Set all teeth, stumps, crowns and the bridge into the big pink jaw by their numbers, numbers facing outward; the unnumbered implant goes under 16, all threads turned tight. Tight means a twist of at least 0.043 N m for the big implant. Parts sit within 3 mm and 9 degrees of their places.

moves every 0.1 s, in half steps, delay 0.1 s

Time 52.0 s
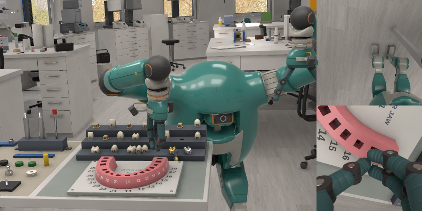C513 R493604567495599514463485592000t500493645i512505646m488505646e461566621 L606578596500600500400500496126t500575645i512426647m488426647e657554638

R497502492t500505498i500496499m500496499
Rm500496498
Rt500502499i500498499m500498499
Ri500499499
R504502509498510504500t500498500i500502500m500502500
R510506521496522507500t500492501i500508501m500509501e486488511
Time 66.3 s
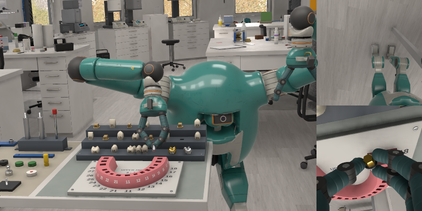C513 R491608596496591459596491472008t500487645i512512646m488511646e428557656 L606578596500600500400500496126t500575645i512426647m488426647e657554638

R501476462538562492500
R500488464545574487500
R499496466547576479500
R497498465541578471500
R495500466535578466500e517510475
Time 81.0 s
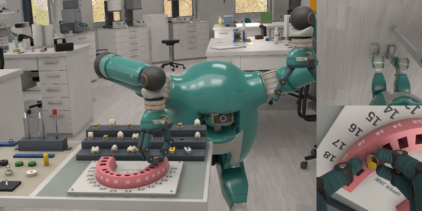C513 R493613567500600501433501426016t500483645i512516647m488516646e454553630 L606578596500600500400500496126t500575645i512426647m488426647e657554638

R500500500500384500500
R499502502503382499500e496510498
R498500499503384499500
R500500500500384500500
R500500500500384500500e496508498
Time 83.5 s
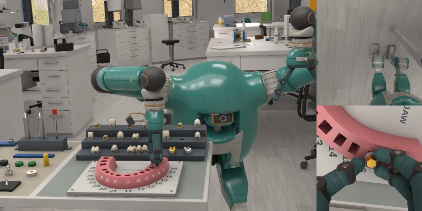C513 R493613566500600500494500600009t500487645i512514647m488512646e452564627 L606578596500600500400500496126t500575645i512426647m488426647e657554638

Rt500505500i500501499m500496500
Rt500500499m500496500
Rt500499500m500496500
Rm500496500
Rt500502500i500499500m500500499
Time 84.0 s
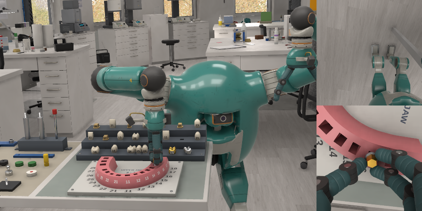C513 R493613566500600500494500600006t500488646i512515646m488506646e452564627 L606578596500600500400500496126t500575645i512426647m488426647e657554638

Rt500505498i500497499m500499499
R500500500500512500500e501492503
R500500500500536500500
R499500502500566500500t500503499
R496500503500594500500e501490503
R496500503500610500500m500499500
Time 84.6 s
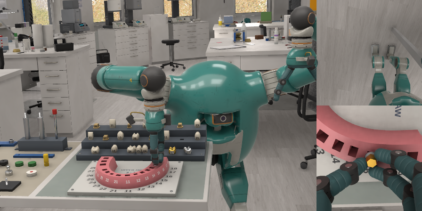C513 R493613566500600500530500595003t500490645i512514646m488506645e452562628 L606578595500600500400500496126t500575645i512426647m488426647e657554638

R496500503500616500500t500505498i500497499
R497500505500618500500t500506497m500498499e497492505
R499500506500616500500t500507497
R501500507500616500500t500508497i500497499m500498499e500488504
R503500508500616500500
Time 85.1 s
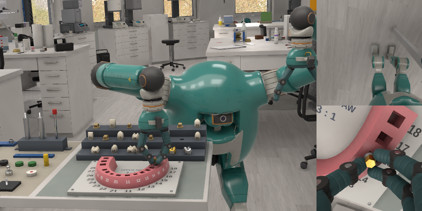C513 R492613566500600500599500517003t500489645i512513646m488505645e452559629 L606578595500600500400500496126t500575645i512426647m488426647e657554638

R503500508500616500500
R504500509500614500500e503488504
R507500508500616500500m500498499e504484504
R510500507501616498500m500497499e505486503
R511500505499616497500e506486501
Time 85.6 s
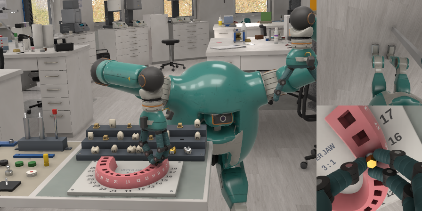C513 R491613567500600500559500419002t500490645i512513646m488505645e452556630 L606578595500600500400500496126t500575645i512426647m488426647e657554638

R512500504500614500500
R513498502500616500500
R512500499498616499500e508488502
R512500499498616499500e507486504
R511498496498616499500e508488502
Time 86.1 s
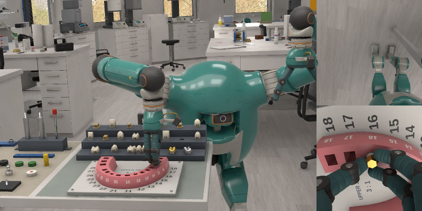C513 R492613568500600501445500417002t500491645i512514646m488505645e454553631 L606578596500600500400500496126t500575645i512426647m488426647e657554638

R509500496498616499500e511486501
R508500493498616499500i500495499e511486501
R506498492498614499500e509490500
R504498493497614501500m500495498e511486501
R502500492497604501500e510486503
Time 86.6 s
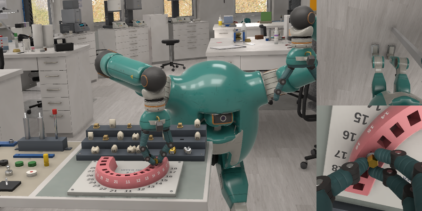C513 R493613567500600501400500500002t500491645i512514646m488506646e456550631 L606578596500600500400500496126t500575645i512426647m488426647e657554638

R501498494498580499500e508490502
R500498496498552499500
hold
hold
hold
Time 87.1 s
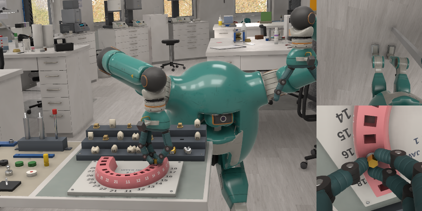C513 R493613567500600501413500550001t500491645i512514646m488505645e457549631 L606578596500600500400500496126t500575645i512426647m488426647e657554638

R499498497500500500500t500503499i500497499m500497499
Rt500501500i500499500m500501500
Rt500499500i500502500m500502500
Rt500497500i500503500m500503500
Rt500496500i500504500m500504500
Rt500494500i500505500m500509501
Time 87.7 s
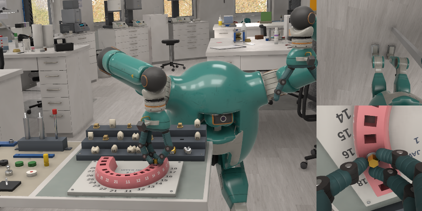C513 R494613567501600501414500550007t500488645i512517647m488507645e457549631 L606578596500600500400500496126t500575645i512426647m488426647e657554638

Rt500495500m500511501
Ri500501500m500511501
Rt500498500i500497500m500505501
Ri500496500m500501500
R499500502500486500500m500499500
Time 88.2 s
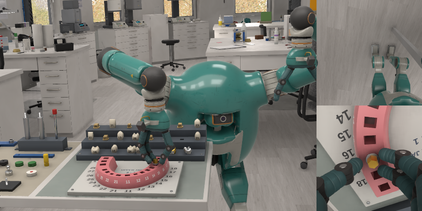C513 R493613566500600501413500550018t500483645i512518647m488518647e457549631 L606578596500600500400500496126t500575645i512426647m488426647e657554638

R498500504500464500500m500498500
R496502503500434500500
R499500502500406500500e492510498
R500500500500388500500
R500500500501384498500e495510497
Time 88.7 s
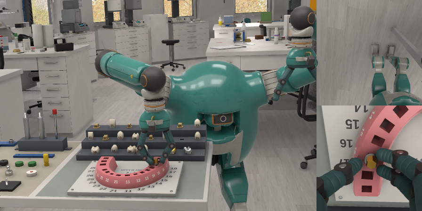C513 R493613567500600500402500483016t500483645i512516647m488516647e455551631 L606578596500600500400500496126t500575645i512426647m488426647e657554638

R499502502503384499500
R500500500500384500500
R500500500500384500500e494510499
R500500500500384500500
R500500500501382498500
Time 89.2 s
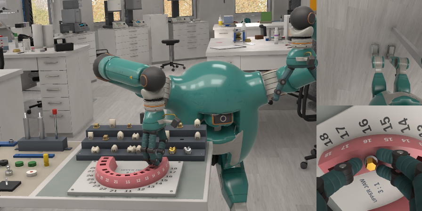C513 R493613567500600500471500404016t500483645i512516647m488516647e453554630 L606578596500600500400500496126t500575645i512426647m488426647e657554638

R497502501503384499500e496510498
R498500499500384500500
R501498498500384500500
R500500500500384500500e496508498
R500502500500384500500
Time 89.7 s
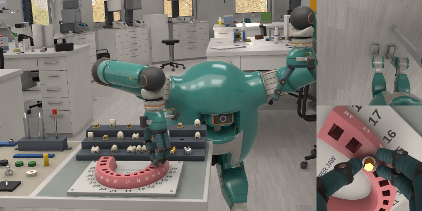C513 R492613567500600500572500431016t500483645i512516647m488516647e452558629 L606578596500600500400500496126t500575645i512426647m488426647e657554638

R500500500500384500500
R498502499502384501500e500510496
R500500500502384501500
R503500499501384498500
R501500498501384498500e498506499
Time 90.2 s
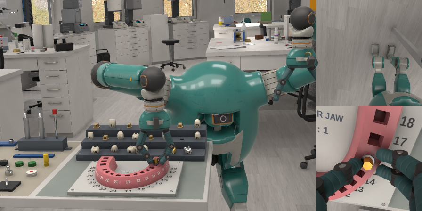C513 R492613567501600500594499534017t500482646i512516647m488516647e451561628 L606578596500600500400500496126t500575645i512426647m488426647e657554638

R501500498500384500500
R503500499500382500500
R500502500502382501500e498510499
R501500498500398500500
R502500496500420500500
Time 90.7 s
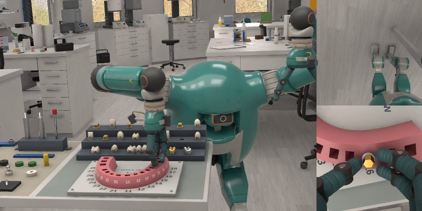C513 R493613567500600500516500599017t500482646i512516647m488516647e452563628 L606578596500600500400500496126t500575645i512426647m488426647e657554638

R499500497500450500500
R500500500500478500500
R500500500
hold
hold
Rt500505500i500495500m500495500
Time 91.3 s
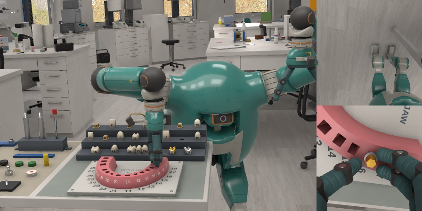C513 R493613566500600500493500600017t500482646i512516647m488516647e452564627 L606578596500600500400500496126t500575645i512426647m488426647e657554638

hold
Rt500505500i500495500m500495500
Rt500505500i500500499m500495500
Rt500505500i500500499m500495500
Rt500500499m500495500
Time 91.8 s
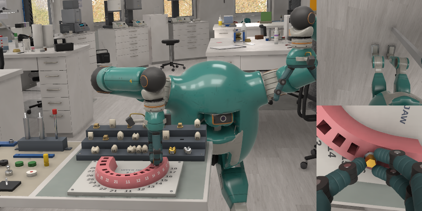C513 R493613566500600500493500600006t500489646i512514647m488509647e452564627 L606578596500600500400500496126t500575645i512426647m488426647e657554638

Rt500502499i500498499m500499499
Rt500505498i500495499m500498499
Rt500508497i500493498m500497498
Rt500508497m500496498
R500500500500512500500e501492503
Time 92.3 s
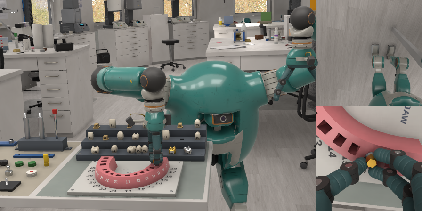C513 R493613566500600500493500600002t500490645i512514647m488505645e452564627 L606578596500600500400500496126t500575645i512426647m488426647e657554638

R500500500500536500500
R499500502500566500500i500493498
R496500503500594500500
R498500504500610500500i500494498e500488504
R498500504500616500500
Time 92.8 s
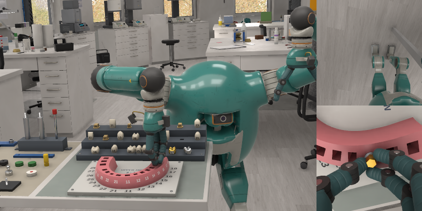C513 R492613566500600500558500582001t500490645i512513646m488503644e452562628 L606578595500600500400500496126t500575645i512426647m488426647e657554638

R499500506500618500500
R499500506500616500500e497492505
R501500507500616500500i500495498
R503500508500616500500e503484504
R504500509500618500500
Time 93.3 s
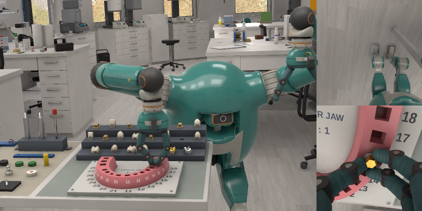C513 R491613566500600500599500484001t500490646i512512646m488503644e452559629 L606578595500600500400500496126t500575645i512426647m488426647e657554638

R507500508500616500500
R507500508500616500500e503490504
R510500507500616500500e505486503
R511500505501616498500e505488503
R512500504501614498500e505488503
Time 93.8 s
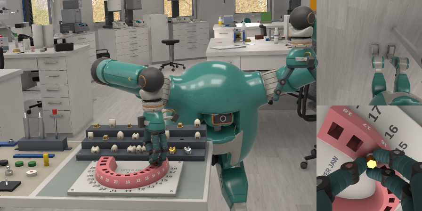C513 R491613567500600500530500405001t500490645i512513646m488503644e452556630 L606578596500600500400500496126t500575645i512426647m488426647e657554638

R512500504500616500500e506490501
R511500501498616499500e506488501
R512500499498616499500e509488500
R511500496500616500500e512488499
R509500496498616499500e513486497
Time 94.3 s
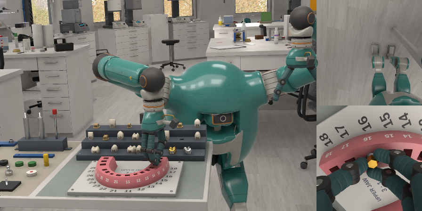C513 R492614568500600501428501430000t500491645i512513646m488504644e454553631 L606578596500600500400500496126t500575645i512426647m488426647e657554638

R507500495497616501500m500497499
R505500494498618499500
R504500493498618499500e512488499
R501500494498604499500e513482502
R501498494500580500500
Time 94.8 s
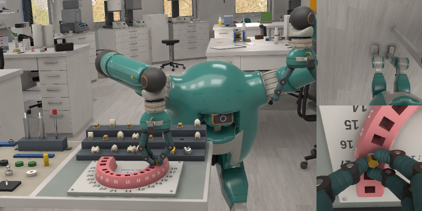C513 R493614567501600500404500529000t500491645i512513646m488503644e456550631 L606578596500600500400500496126t500575645i512426647m488426647e657554638

R500498496500552500500
hold
hold
R501498498499500502500
hold
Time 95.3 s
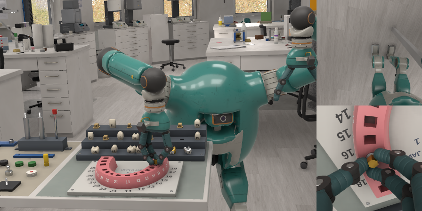C513 R493614567500600501413500550000t500491645i512514647m488503644e457549631 L606578596500600500400500496126t500575645i512426647m488426647e657554638

hold
Rt500503499i500496499m500499499
Rt500499500i500499500m500500501
Rt500498500i500502500m500502500
R498500499t500497500i500503500m500503500
Rt500496500i500504500m500505500
R498500499t500494500i500505500m500509501
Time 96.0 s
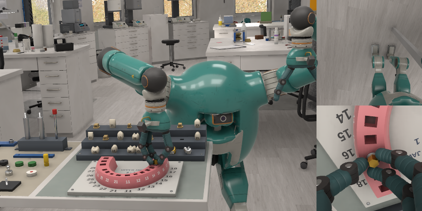C513 R494614567500600500413500550005t500489645i512516647m488505644e457549631 L606578596500600500400500496126t500575645i512426647m488426647e657554638

Rt500495500m500512502
Ri500500499m500513502
Ri500496499m500512502
Rt500499500i500496500m500504501
R499500502500488500500m500499500
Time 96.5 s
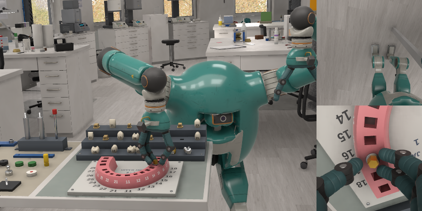C513 R493614566500600500413500550018t500483645i512518646m488519646e457549631 L606578596500600500400500496126t500575645i512426647m488426647e657554638

R498500504500464500500m500497500
R499500502501434498500
R500500500501406498500
R500502500500390500500m500499500e494510499
R499502502500384500500
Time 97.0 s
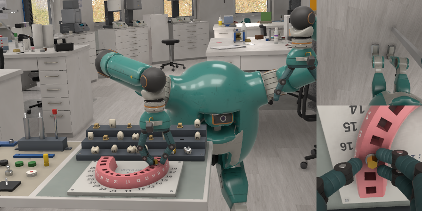C513 R493614567500600500400500494017t500483645i512516647m488517646e455552631 L606578596500600500400500496126t500575645i512426647m488426647e657554638

R499498502500386500500
R499500502503386499500e495510497
R500502500502384501500
R501500498500384500500
R499502502501384498500e497508496
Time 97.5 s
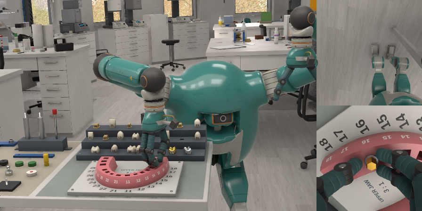C513 R493614567500600500460500409016t500483645i512516647m488516646e453555630 L606578596500600500400500496126t500575645i512426647m488426647e657553638

R499500502503384499500
R500498500500384500500
R498500499500384500500
R498500499500384500500e496508498
R500500500501384498500
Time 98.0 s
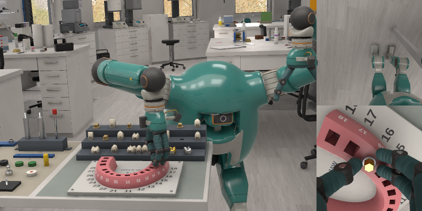C513 R492614567500600500563500423016t500483645i512516647m488516646e452558629 L606578596500600500400500496126t500575645i512426647m488426647e657554638

R500500500502386501500
R499502497502386501500e502508496
R501502498501384498500
R501500498501384498500
R498500499500398500500e499506497
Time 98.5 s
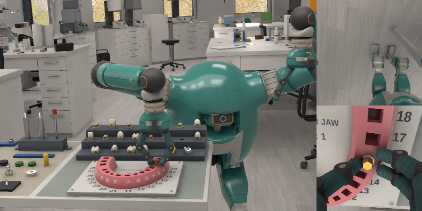C513 R492614567501600501598499521017t500482645i512516647m488516646e452561628 L606578596500600500400500496126t500575645i512426647m488426647e657554638

R499500497500420500500
R499500497500450500500
R498500499500478500500
hold
R500500500
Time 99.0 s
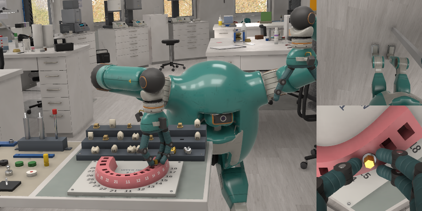C513 R492614566501600500574499567017t500482645i512516647m488516646e451562628 L606578596500600500400500496126t500575645i512426647m488426647e657554638

hold
Rt500505500i500495500m500496500
hold
Rt500505500i500494500m500495500
Rt500505500i500494500m500495500
Rt500499500i500499500m500495500
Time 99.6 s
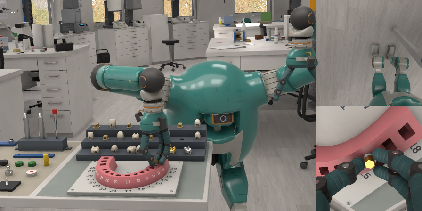C513 R492614566500600500575499567007t500487646i512511647m488511647e451562628 L606578596500600500400500496126t500575645i512426647m488426647e657554638

Rm500495500
Rm500495500
Rt500503499i500496499m500499500
Rt500507497i500493497m500498498
Rt500509497i500493497m500497498
R500500500500512500500t500507497
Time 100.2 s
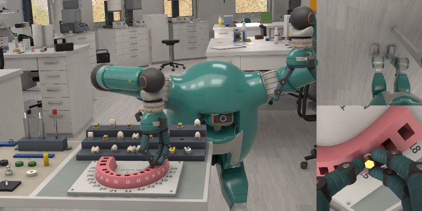C513 R492614566500600500575499567003t500487645i512510647m488506646e452562628 L606578596500600500400500496126t500575645i512426647m488426647e657554638

R500500500500534500500t500507498i500493498
R499500502500562500500t500509497i500492497m500496498e501490503
R498500504499586502500t500510496i500491497m500495498
R500500504499600502500
R500500504500606500500t500512495i500491496m500493497e500490504
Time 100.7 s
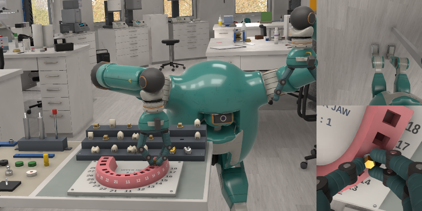C513 R492614566500600500600500509003t500488645i512509647m488506646e452560629 L606578595500600500400500496126t500575645i512426647m488426647e657553638

R501500507500608500500t500513494i500490496m500492496
R503500508500606500500t500515493i500489495m500491496
R503500508500606500500e504488502
R505500507500608500500
R507500508502608501500t500514494i500488495m500490495
